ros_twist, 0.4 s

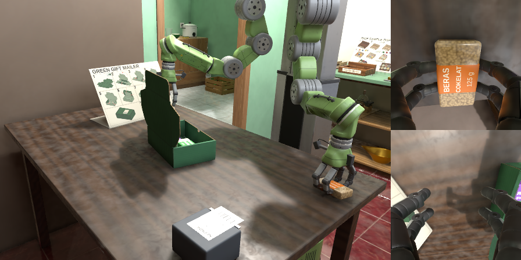R 457 -285 139, 9 0 -100, -1 100 0, 76, tips 18 -46 146, 18 46 147, -18 46 147, -18 -46 146. L 205 479 18, 0 0 -100, -100 -5 0, 51, tips 19 36 142, 18 -31 131, -18 -31 132, -18 36 135. Base. Camera 1003 1071 544, -43 -83 -35, -89 45 2

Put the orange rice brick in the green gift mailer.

right_twist: {linear: {x: 0.000, y: 0.000, z: 0.000}, angular: {x: 0.00, y: 0.00, z: 0.00}}
right_gripper: {position: 0.077}
right_thumb: {thumb_x: 0.000, thumb_y: 0.000, thumb_z: 0.000}
right_index: {index_x: 0.000, index_y: 0.000, index_z: 0.000}
right_middle: {middle_x: 0.000, middle_y: 0.000, middle_z: 0.000}
right_ring: {ring_x: 0.000, ring_y: 0.000, ring_z: 0.000}
left_twist: {linear: {x: 0.055, y: -0.018, z: 0.161}, angular: {x: -0.11, y: 0.05, z: -0.28}}
left_gripper: {position: 0.036}
left_thumb: {thumb_x: 0.000, thumb_y: 0.000, thumb_z: 0.000}
left_index: {index_x: 0.000, index_y: 0.000, index_z: 0.000}
left_middle: {middle_x: 0.000, middle_y: -0.003, middle_z: 0.004}
left_ring: {ring_x: 0.000, ring_y: 0.000, ring_z: 0.000}
cmd_vel: {linear: {x: 0.000, y: 0.000}, angular: {z: 0.000}}
